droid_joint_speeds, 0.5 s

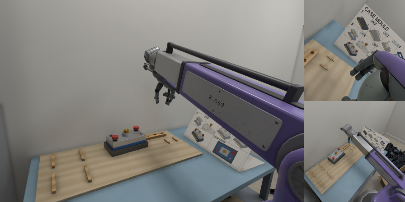R joints -9 104 168 -27 -100 81, 705 29 283, -3 18 -98, 20 -96 -19, 44, tips 15 18 121, 23 77 123, 6 76 122, -8 31 78, -18 32 70. Torso joints 709. Base. Camera -63 308 473, 94 -27 -23, -27 -96 4

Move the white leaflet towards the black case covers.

[0.40, 0.12, -0.009, 0.21, 0.00, -0.37, 0.53, 0.000, 0.000, 0.000, 0.000, 0.000, 0.000, 0.000, 0.003, -0.001, 0.000, 0.000, 0.000, 0.000, 0.000, 0.000, 0.000, 0.000, 0.000, 0.000]
